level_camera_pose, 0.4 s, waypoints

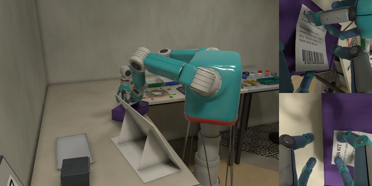R -116 629 1590, -10 99 6, 26 8 -96, 54, tips 0 -34 123, 34 0 123, 0 33 123, -34 0 123. L -34 599 1541, -14 65 75, -61 -65 44, 36, tips 0 22 123, 96 0 109, 0 -28 124, -96 0 108. Base. Camera 1538, 0 34 94, 100 1 0
R471657648490599506526508404054t500500500i500500500m500500500r500500500 L491650635486565575439435544036t500500500i500500500m500500500r500500500 B500500500

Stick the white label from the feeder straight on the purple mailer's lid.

R471659648489599506526509404061t500500501i501500501m500507501 L494649634486565575439435544031t500499500i499500501m500506499r500500501
